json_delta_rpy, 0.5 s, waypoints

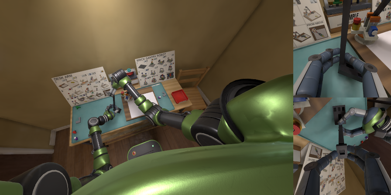R 600 106 196, -13 60 -79, -81 39 44, 20, tips 0 -19 145, 12 19 146, -12 19 146. L 544 135 78, 81 -34 -47, -44 -89 -12, 7, tips 0 12 144, 12 -11 146, -12 -11 146. Base. Camera 97 -21 890, 47 -17 -87, -33 -94 0

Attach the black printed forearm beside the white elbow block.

{"right": {"position": {"x": -0.2, "y": 0.0, "z": 0.5}, "rotation": {"roll": -0.1, "pitch": -0.3, "yaw": -0.1}, "grip": 0.04, "thumb": {"thumb_x": 0.0, "thumb_y": 20.9, "thumb_z": -9.0}, "index": {"index_x": 0.0, "index_y": -17.9, "index_z": -7.0}, "middle": {"middle_x": 0.0, "middle_y": -16.9, "middle_z": -6.0}}, "left": {"position": {"x": -0.2, "y": 0.0, "z": -0.2}, "rotation": {"roll": -0.1, "pitch": 0.7, "yaw": 0.3}, "grip": 0.14, "thumb": {"thumb_x": 0.0, "thumb_y": 4.2, "thumb_z": 0.4}, "index": {"index_x": 0.0, "index_y": -5.4, "index_z": 0.4}, "middle": {"middle_x": 0.0, "middle_y": -6.5, "middle_z": 0.4}}, "base": {"forward": 0.2, "left": -0.2, "turn_left": 0.0}}
